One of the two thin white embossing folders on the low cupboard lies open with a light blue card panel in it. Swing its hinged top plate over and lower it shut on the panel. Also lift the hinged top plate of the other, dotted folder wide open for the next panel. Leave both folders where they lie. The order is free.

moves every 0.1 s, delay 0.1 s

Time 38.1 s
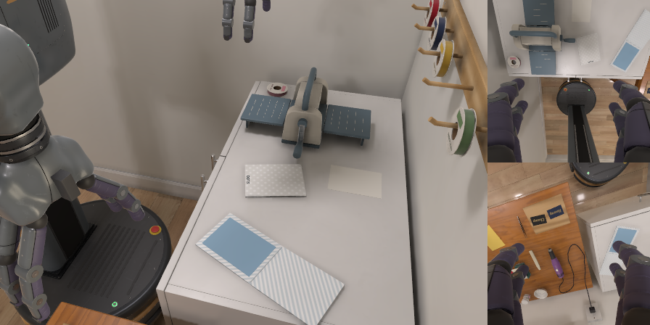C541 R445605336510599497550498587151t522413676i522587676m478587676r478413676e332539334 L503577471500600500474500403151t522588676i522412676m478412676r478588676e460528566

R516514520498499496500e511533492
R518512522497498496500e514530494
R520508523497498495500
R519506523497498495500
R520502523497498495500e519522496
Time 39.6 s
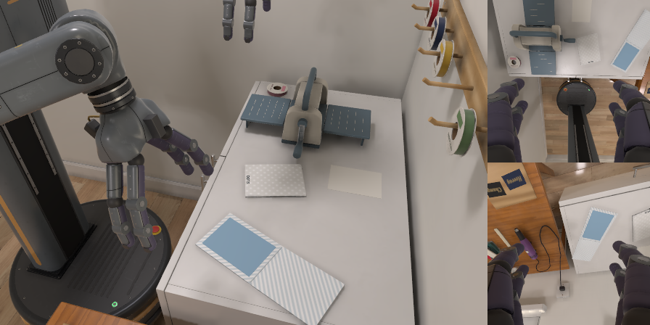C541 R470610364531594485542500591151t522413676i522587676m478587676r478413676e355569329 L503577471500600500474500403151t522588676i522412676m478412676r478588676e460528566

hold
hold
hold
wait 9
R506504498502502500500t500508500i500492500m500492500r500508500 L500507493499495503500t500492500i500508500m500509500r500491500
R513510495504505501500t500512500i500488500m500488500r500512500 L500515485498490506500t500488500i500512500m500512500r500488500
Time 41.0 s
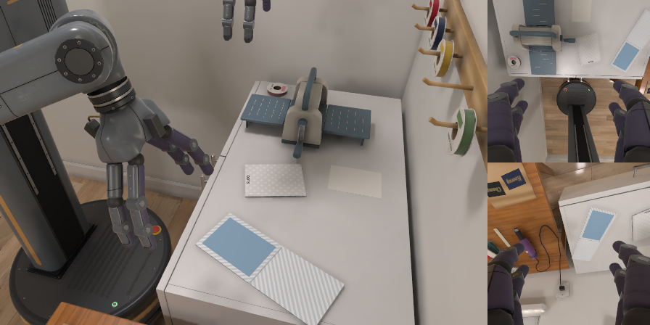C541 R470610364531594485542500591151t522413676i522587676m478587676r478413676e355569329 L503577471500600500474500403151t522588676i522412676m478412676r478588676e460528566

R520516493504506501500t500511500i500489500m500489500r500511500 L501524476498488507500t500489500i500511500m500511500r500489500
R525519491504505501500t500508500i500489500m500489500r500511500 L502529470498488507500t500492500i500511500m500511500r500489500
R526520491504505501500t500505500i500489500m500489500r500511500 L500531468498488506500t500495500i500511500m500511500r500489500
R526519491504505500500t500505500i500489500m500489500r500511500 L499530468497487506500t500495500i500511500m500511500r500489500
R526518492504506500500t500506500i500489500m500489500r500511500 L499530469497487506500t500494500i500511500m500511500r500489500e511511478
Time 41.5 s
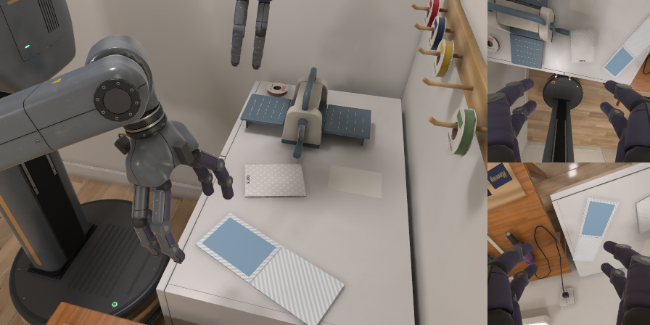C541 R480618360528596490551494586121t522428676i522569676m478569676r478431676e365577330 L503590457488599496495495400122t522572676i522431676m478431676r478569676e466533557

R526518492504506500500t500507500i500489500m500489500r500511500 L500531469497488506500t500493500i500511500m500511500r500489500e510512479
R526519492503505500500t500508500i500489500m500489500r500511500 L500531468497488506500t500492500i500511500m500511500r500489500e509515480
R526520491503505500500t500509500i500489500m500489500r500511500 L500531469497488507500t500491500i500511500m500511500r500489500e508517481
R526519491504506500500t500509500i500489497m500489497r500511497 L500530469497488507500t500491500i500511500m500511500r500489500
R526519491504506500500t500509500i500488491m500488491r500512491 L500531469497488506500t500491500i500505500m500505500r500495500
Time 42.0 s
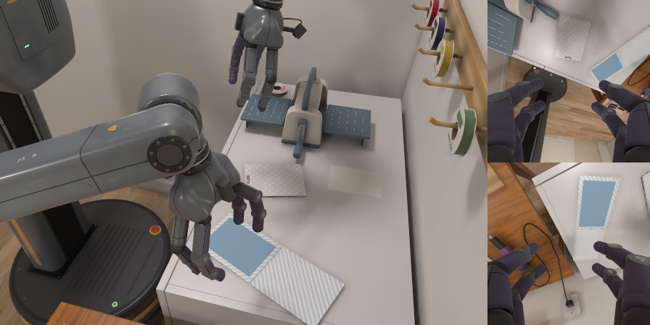C541 R495629355526597494560489579093t522440676i522552676m478552676r478448676e376584334 L502607440478597488520492402093t522560676i522448676m478448676r478552676e471540544

R525520492504505500500t500509499i500488484m500488484r500512484 L499531469497488506500t500491500i500504500m500504500r500496500
R525520492504505500500t500509498i500488483m500488483r500512483 L499531470497488506500t500491500
R525520491503506500500t500512490i500497492m500497492r500503492 L499532470497488506500t500498499i500507499m500507499r500493499
R525520491503506500500t500512485i500497495m500497495r500503495 L500532470497487506500t500490499i500519497m500519497r500481497
R525521492504505499500t500512483i500499498m500499498 L500532470497487506500t500496500i500504500m500504500r500496500
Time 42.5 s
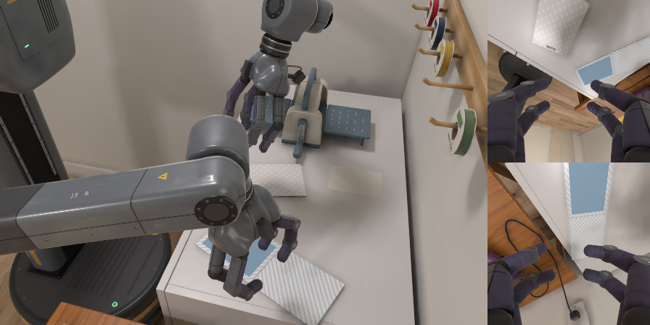C541 R509640350524597500568484571057t522456672i522533658m478533658r478467658e388589340 L501624422470593478542492410072t522547676i522456676m478456676r478544676e475552532

R524521492504505499500t500510496i500494497m500494497r500506497 L499532471497488506500t500499500i500493501m500493501r500507501
R523521492503506500500t500497503i500499500m500499500r500501500 L499533471497488506500
R523522492503506500500t500498498 L499533472497487506500i500494500
R522524493504506500500t500501494i500502501m500502501r500498501 L500535473497487506500
R520524493504505500500t500505497i500493497m500493497r500507497 L500535475497488506500
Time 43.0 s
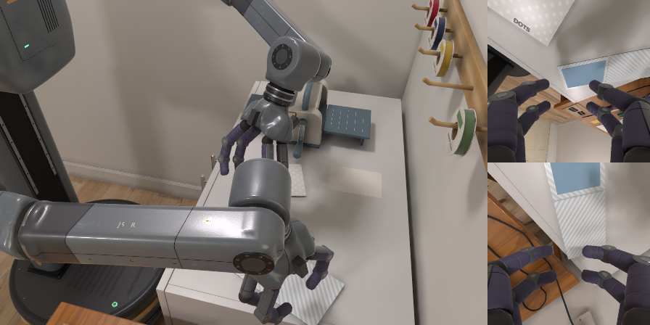C541 R522652346523597505575479562046t522465661i522530656m478530656r478470656e401593348 L500642406465587466563495423069t522544676i522456676m478456676r478544676e474565520

R515521494503505500500t500500499i500501500m500501500r500499500 L500530481497488506500
R510516496503505500500t500500499 L500522488498488505500
R505507499502504499500 L499511495498493503500
R501501500 L499503499
hold
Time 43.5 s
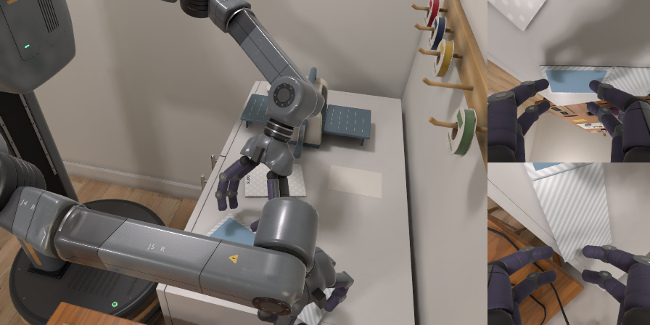C541 R529662344523597510581476554043t522468656i522531656m478531656r478469656e409594354 L500655396463582456577500437070t522545676i522456676m478456676r478544676e472577515

hold
R500508500 L500509500
R499516501 L499517500
R499518502 L499519500e498506496
R500514501 L500515500
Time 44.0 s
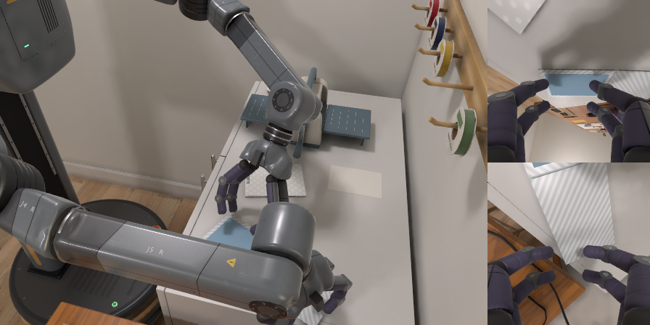C541 R529666344523597509581476554044t522468656i522531656m478531656r478469656e409595355 L500659396463582455577500437070t522545676i522456676m478456676r478544676e472579514

R501510501 L500510500
R502506503 L499507501
R504502505 L499505501
R505502506
R503498504502500496500 L500505500i500499501
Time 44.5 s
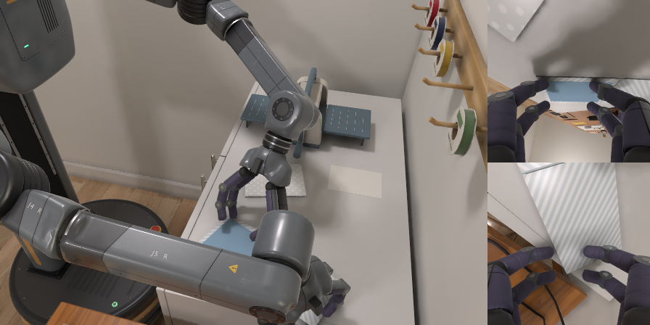C541 R529670345523597509581475554043t522469655i522531656m478531656r478469656e410596357 L500663396463582455577500437069t522545676i522456675m478456676r478544676e471580513

R500492501505499492500
R497488500508497490500 Lt500500501
R497486501508495489500 Li500499502
R497486503507492490500
R498486504506489492500 Lt500501500
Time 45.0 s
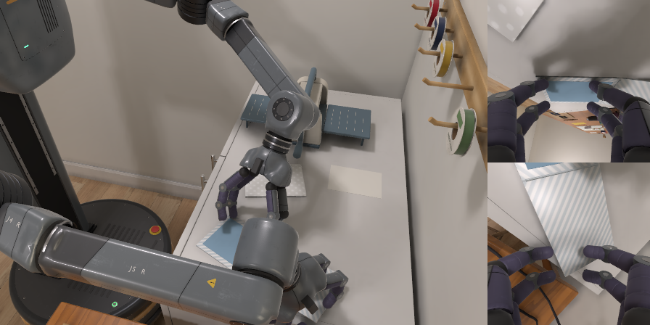C541 R530666346534592518575462554044t522468656i522532656m478532656r478469656e402600352 L500663396464582456578500437069t522544676i522456675m478456676r478544676e471580513

R497487506505486494500
R495488508503484495500
R495488508501483495500
R495490508499482495500 Li500498501
R494491508498482495500t500499501i500499500m500499500r500501500
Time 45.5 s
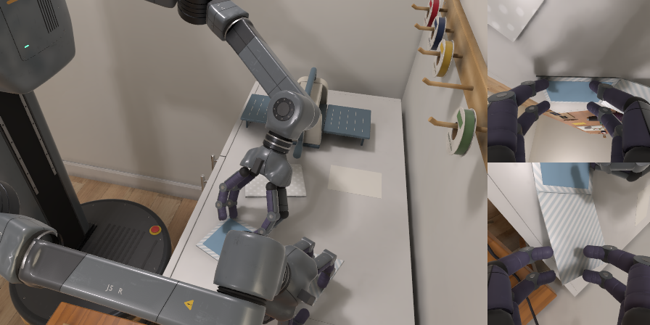C541 R528658351539585535552448568045t522468656i522532656m478532656r478469656e398601351 L500663396463582456577501437069t522544676i522456676m478456676r478544676e471580512

R494491508497483495500t500502499i500495498m500495498r500505498
R493492509496484494500t500503499i500494498m500494498r500506498 Lt501501500
R492491509496484494500t500501499i500502500m500501500r500498500
R489487510495484495500
R488483512495484497500
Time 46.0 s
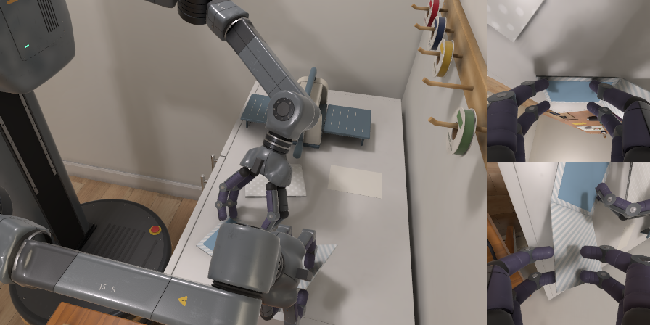C541 R523653356536584542521449584040t522469656i522528654m478528654r478472654e396601349 L500663396463582456577501437070t522545676i522456676m478456676r478544676e471580512

R485481512494485500500m500502501 Li500497501
R484481512492486503500t500501500r500500501 L499504501
R481482513492486506500 L501496503
R479482516492487509500 L504487506500501499500t500496500i500503500m500504500r500496500
R475484519490487510500 L509481510502505495500t499490500i500508500m500505500r500495500
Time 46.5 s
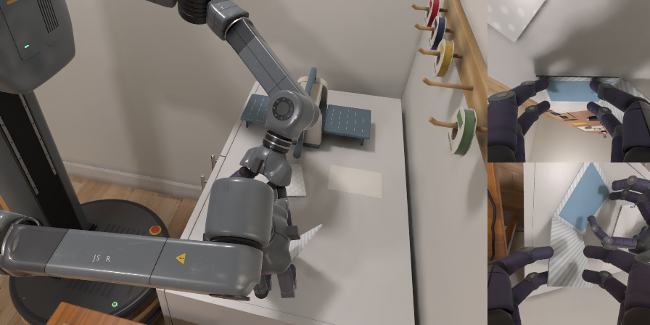C541 R514643362524589539497461592044t522469656i522532655m478531656r478468656e394597345 L500663397463582456577500437072t523545676i522454677m478456676r478544676e471580513

R471488521488488508500 L514482516504511491500t499495500i500511499m500505500r500495500
R468503518487489507500 L520480522505514489500t500495500i500506500m500505500r500495500
R467519513486489506500 L526478526505514489500t500497500i500504500m500505500r500495500
R469522513485490504500 L531478527506513489500t500494499i500508499m500508499r500492499
R471518516484491503500 L531480527506513489500t500484496i500523494m500522494r500478494
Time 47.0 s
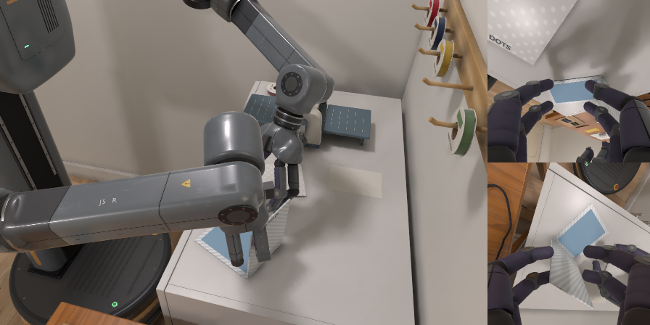C541 R498642371504598520480481596044t522469656i522532655m478531656r478469656e392592342 L510652407470590468563494423053t522536676i522464676m478462676r478538676e473570515

R472517517484493501500 L531481526506514489500t500501500i500499500m500501500r500499500
R473520516484494499500 L533484526506514489500t500505501
R477523515484494496500 L533489523506514489500
R482524513484495495500 L534495522506514489500
R486525511485495495500 L536503521506514489500
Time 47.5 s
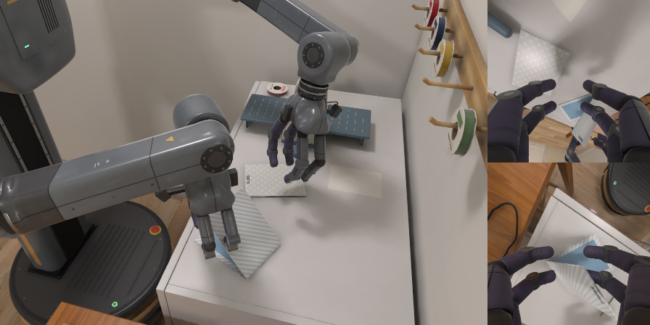C541 R484652378503600493468508594044t522469656i522532655m478531656r478469656e385592339 L526644420481597482542492410046t522533675i522468676m478468676r478532676e474561513

R489525509487495495500 L535511520505513489500m500499500r500501500
R492523507491496496500 L531522517505513489500
R495519505494498498500 L525529513506514489500
R495514504 L516529507506514488500
R494509505 L508525504505512489500
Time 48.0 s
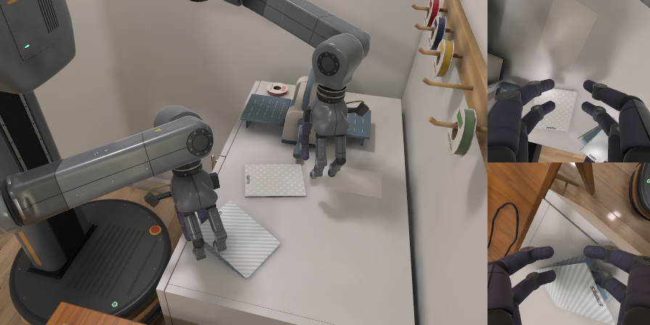C541 R478666382514594469462534586044t522469656i522532655m478532656r478469656e383595340 L546651432500600496513496401049t522534676i522466676m478466676r478534676e472564507

R492505506 L503514502503507493500
R491503508 L500504501501503497500
R491501508
R491499507
R494499504
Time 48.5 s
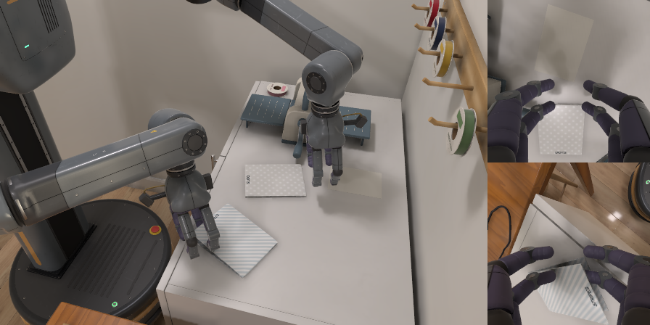C541 R474669386514594469462534586044t522469656i522532655m478530655r478469656e382596340 L549658433510599500501500400049t522534676i522466676m478466676r478534676e472565508

hold
Rm500501500
hold
Rt500497501i500502502m500504501r500497501
R502498498
R504497495t500497502i500503504m500506504r500496503
R506495494t500498503i500504504m500506506r500496504
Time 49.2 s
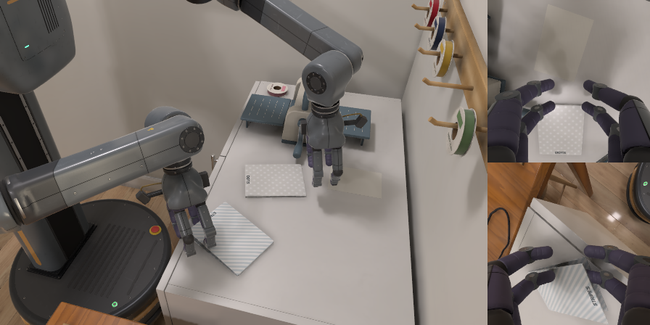C541 R473668386513594469462534586047t522467657i522533657m478534656r478467657e382596340 L549658433510599500501500400049t522534676i522466676m478466676r478534676e472565508

R506493494t500497505i500504506m500506508r500496506
R505493494t500496507i500504507m500506509r500496507
R505493495t500498504i500502504r500498504
R504494496t500495508i500504507m500505510r500497507
R502495498t500497504i500502504m500503506r500498504
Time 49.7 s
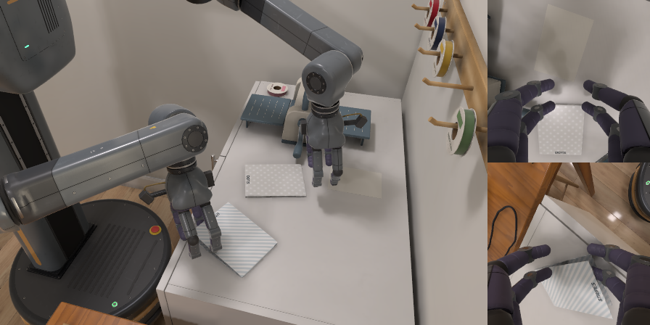C541 R476665384513594469462534586058t522462664i522539665m478542666r478460665e382595340 L549658433510599500501500400049t522534676i522466676m478466676r478534676e472565508

R500495499t500494509i500504508m500506510r500496508
R499496500t500499503i500502504m500504506r500498504
R497498501t500496505i500504505m500507506r500496505
R495502503m500507503
R492503506
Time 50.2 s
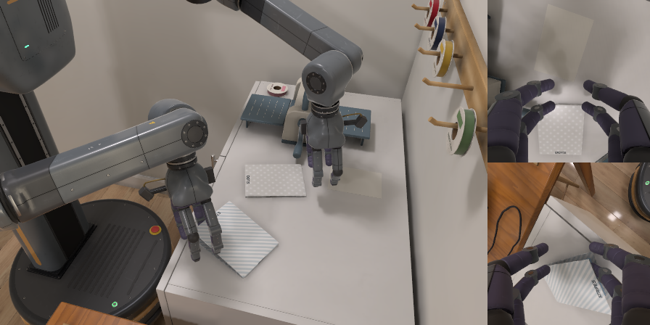C541 R476662383514594469462534586070t522456674i522545674m478545679r478455674e382594339 L549658433510599500501500400049t522534676i522466676m478466676r478534676e472565508

R490503508m500509500
R492503506m500510499
Rm500511498
hold
Rm500509499
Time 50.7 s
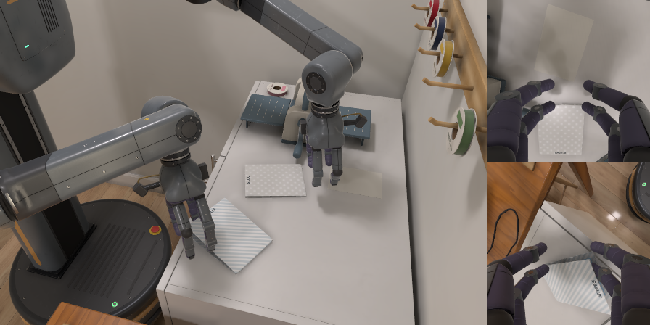C541 R473662386514594469463534586075t522453676i522547676m478546678r478453676e381594339 L549658433510599500501500400049t522534676i522466676m478466676r478534676e472565508

Rm500508499
Rm500507499
hold
hold
Rm500504500 L499499498
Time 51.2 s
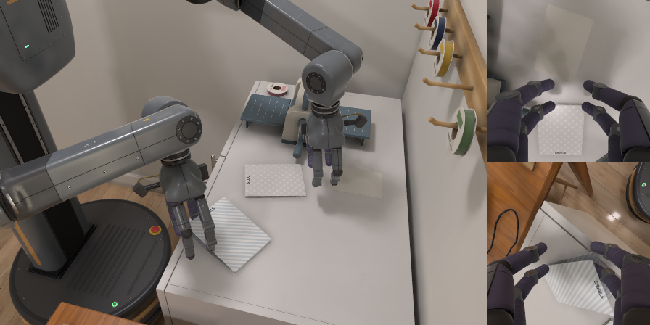C541 R473662385514594469462534586075t522453676i522547676m478550676r478453676e381594339 L549658433510599500501500400049t522534676i522466676m478466676r478534676e472565508

R500499501 L494496491
R500497500m500503500 L488494483
R501497498m500501500 L480493473
R502498496m500496500 L474494465
R504499494m500495500 L471496461e493495477
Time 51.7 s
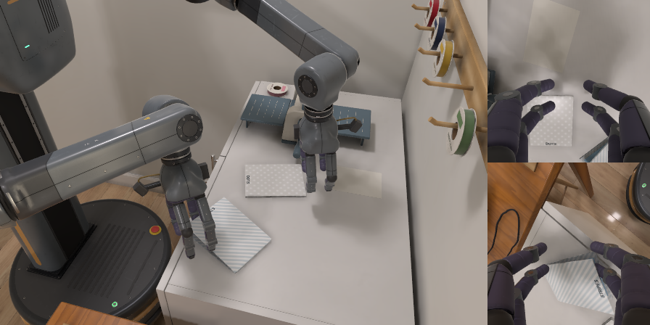C541 R473661385513594469462534586075t522453676i522547676m478552676r478453676e381594339 L542656424510599500501500400049t522534676i522466676m478466676r478534676e471563505

R506500492m500495500 L472498461e491496474
R507500491 L473500462
R507499491 L472503462
R506499492 L472507462
R506500493 L474509464
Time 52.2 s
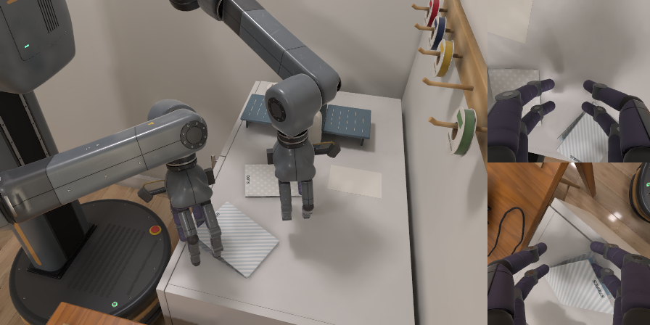C541 R476661380513594469462534586075t522453676i522547676m478548676r478453676e382593339 L527656403510599500501500400049t522534676i522466676m478466676r478534676e466563491

R505500494 L479512471
R503500496 L486512480
L493508490
hold
L500500501
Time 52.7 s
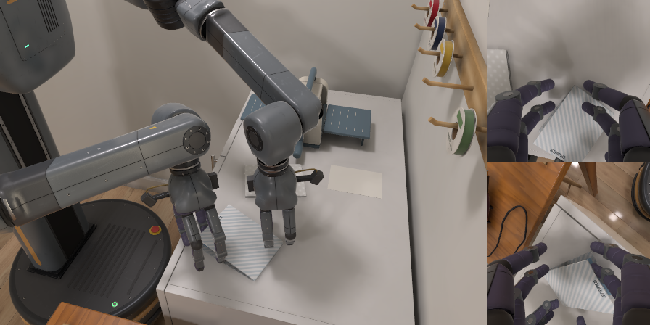C541 R478661378513594469462534586075t522453676i522547676m478547676r478453676e382593339 L518661391510599501501500400049t522534676i522466676m478466676r478534676e459569479

hold
L500500501
L503505505
L504510509
L503510507
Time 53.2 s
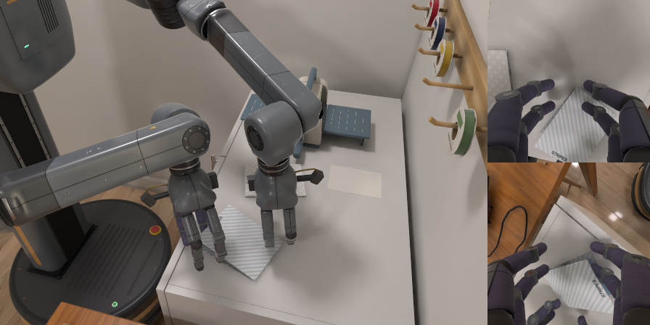C541 R478661378513594469462534586075t522453676i522547676m478547676r478453676e382593339 L519662392510599500501500400049t522534676i522466676m478466676r478534676e459569480

L501506502
R498500500 L499504501
R496501501
R495501502 L499504501
R495501502 L499504501r500501501
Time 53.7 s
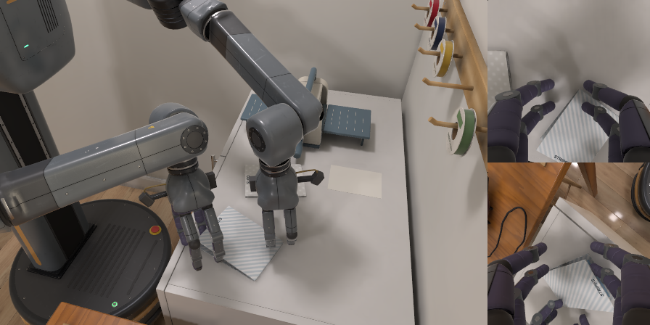C541 R477662379513594469462534586075t522453676i522547676m478548676r478453676e381593339 L519664393510599500501499400049t522534676i522466676m478466676r478534675e460570481

R494502502 L498505501
R493502502 L498505501
R492501502m500498500 Lr500501502
R491500502500500500500m500499500
R493499502 L499503501
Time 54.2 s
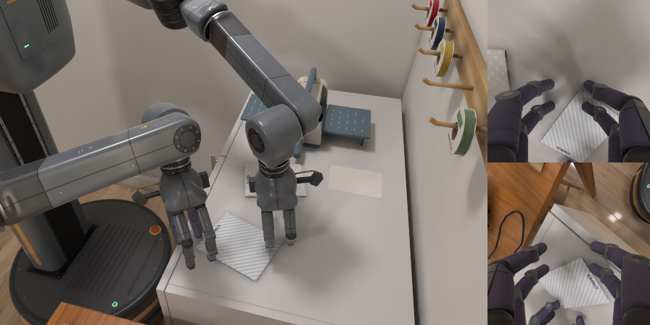C541 R473662380514594469462534586075t522453676i522547676m478547676r478453676e379593338 L519665394510599499501499400049t522534676i522466676m478466676r478534676e460570482

hold
Lr500501501
R501501500
hold
hold
R504494506500492500500t500507491i500492489m500492488r500508489 L499498501
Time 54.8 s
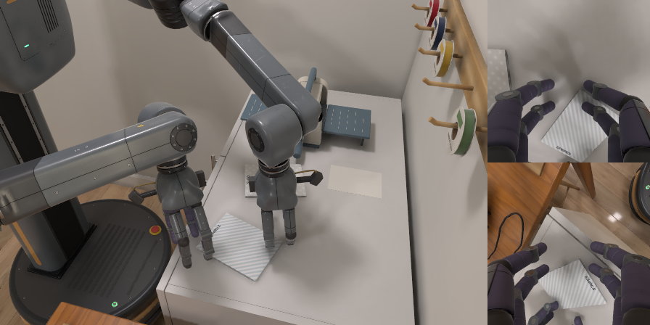C541 R472662380514594469462534586075t522453676i522547676m478547676r478453676e378592337 L519665394510600499501499400049t522534676i522466676m478466676r478534676e461570482

R508488514500485500500t500511485i500488483m500488482r500512483 L500493502
R513485523500483500500t500512483i500488483m500489483r500512483 L505489506
R517486531501483500500t500508494i500498501m500499501r500502501 L510488513r500499499
R520489534501482501500t500506501i500491501m500491501r500509501 L516488521
R521493535500482501500t500496503i500498496m500498496r500502496 L520488527
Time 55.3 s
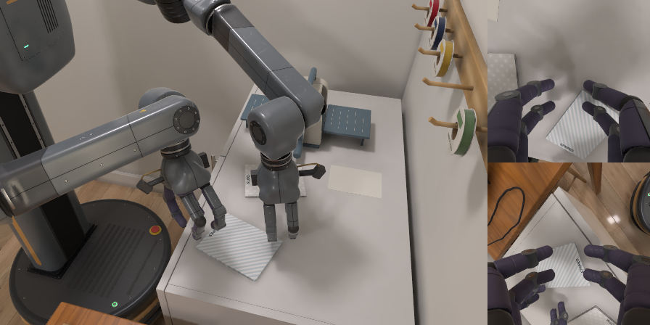C541 R477656390521594474442534575047t522467659i522534661m478534660r478466660e383593339 L521661396511599500501500400049t522534676i522466676m478466676r478535677e463567485

R521495535500483500500t500497496i500500492m500500493r500500492 L522490530
R521497535501483500500t500500494i500503495m500502496r500497495 L523491530
R521499535501483500500t500502497i500501499m500501499r500499499 L523492530
R521501535500483500500t500501499 L523494530
R520504535500483500500t500501499 L523496531
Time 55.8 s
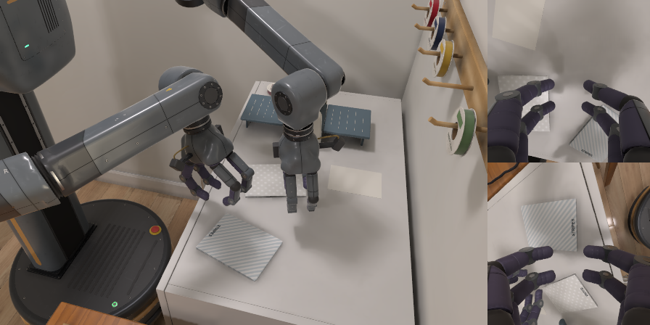C541 R489654409526595482421532552045t522468657i522532656m478532656r478468656e396596346 L533656412510599500501500400049t522534676i522466676m478466676r478534676e469562497

R520506535501483500500 L523498531
R520509534501482500500 L523500531
R519512531501482500500 L521504529
R515514524501483499500 L517508523
R510513516501484499500 L512510515
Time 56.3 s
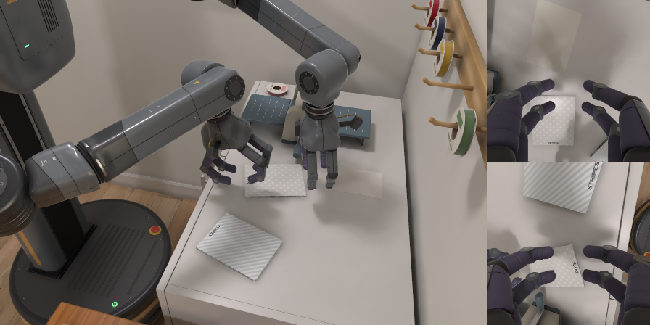C541 R500658426529595491408531526044t522468656i522532656m478532656r478468656e408599356 L544655427510599500501500400049t522534676i522466676m478466676r478534676e472563506

R504508507501490500500 L506507507
R501502502
hold
hold
R501509499 L498509500
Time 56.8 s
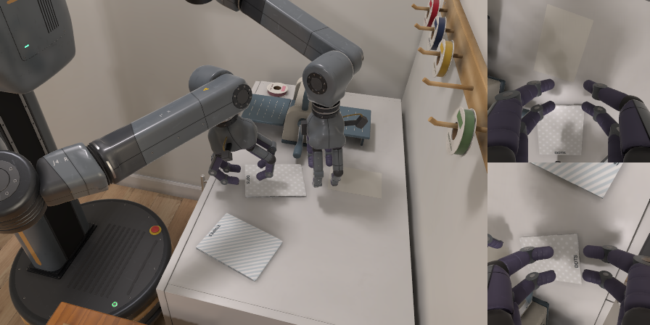C541 R504662432530595497405531509044t522468656i522532656m478532656r478468656e409600358 L549658433510599500501500400049t522534676i522466676m478466676r478534676e472565507

R503517499 L497518500
R502518499 L498519499
R501513499 L500514500
R500509500 L500509501
R499506501 L499506500
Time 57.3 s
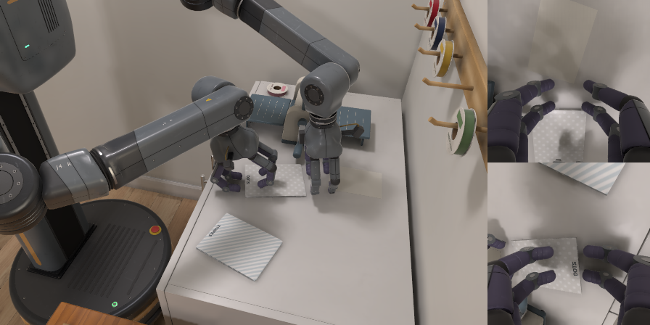C541 R505669432530595497405530509044t522468656i522532656m478532656r478468656e409602359 L548665432510599500501500400049t522534676i522466676m478466676r478534676e471569506

L499504500
R500503500i500501500
L500503500
hold
L499502500
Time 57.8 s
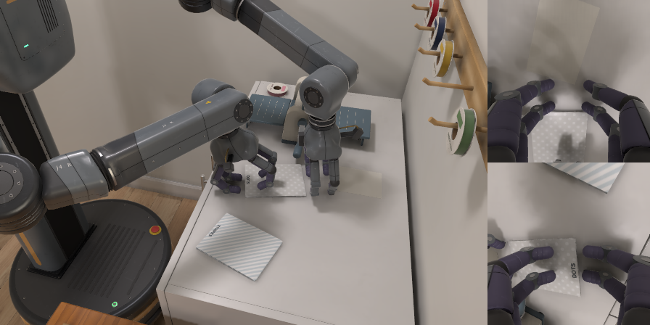C541 R504670432530595498405530509043t522469656i522530655m478531656r478468656e409602359 L548666433510599500501500400049t522534676i522466676m478465676r478534676e471570506

R503501500i500502501m500501501 L497501500r500501501
R505499500 L494500500
R507498500i500502501m500501501 L494500500
R508497500500500499500m500501500 L496500500
R505495499503500498500i500501500 Lr500501500
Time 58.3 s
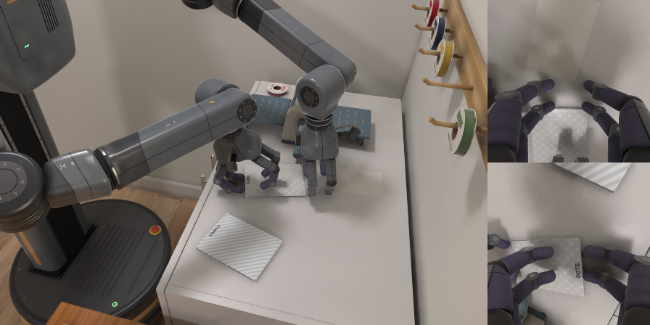C541 R507670432530595497405530509045t522469656i522532656m478532656r478468656e410602360 L546666433510599500501500400049t522534676i522466676m478465676r478535676e472568508

R502493498507501497500i500499500m500500499 L499500499
R501491497511501495500
R501489497513501493500m500498500
R501490497514500492500m500497500 L499500499
R502490498514498493500
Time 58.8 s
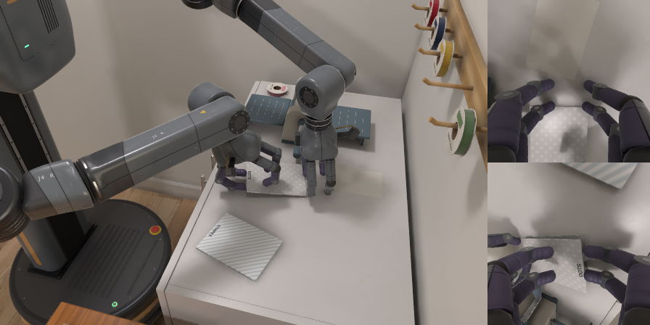C541 R508665432539591513408537516044t522469656i522532656m478534656r478468656e403603355 L546666432510599500501500400049t522534676i522466676m478465676r478535676e472568508

R502494499509498495500m500496499
hold
Rm500496499 L500501500
Rm500496499
Lr500499500
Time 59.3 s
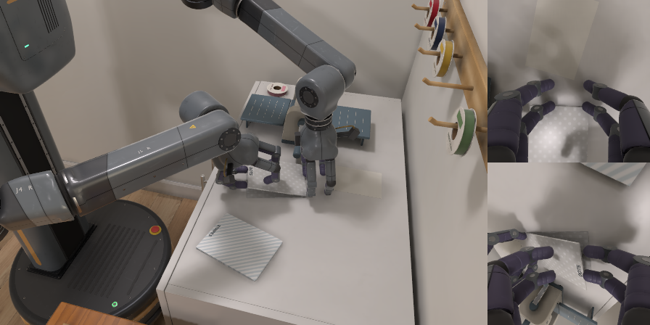C541 R509663432543587523410540518044t522469656i522532656m478532656r478468656e396604351 L546666432510599500501500400049t522534676i522466676m478466676r478535676e472568508

R501500500501498500500
R503497500503493499500
R505494501505489497500 L499501499m500500501
R506494501506487497500
R506494500506485498500
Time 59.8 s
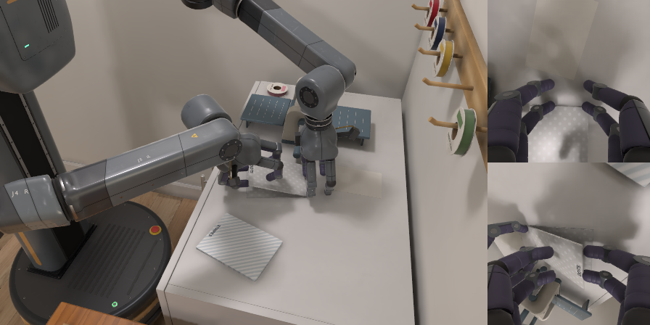C541 R510661433542584533410542509044t522469656i522532656m478531656r478468656e395604350 L546666432510599500501500400049t522534676i522466676m478465676r478535676e472568507

R506494501505484498500
R506494503503486496500 L500501499
R503493506496489493500
R500493507489491491500
R500494507485493491500 Lm500500499
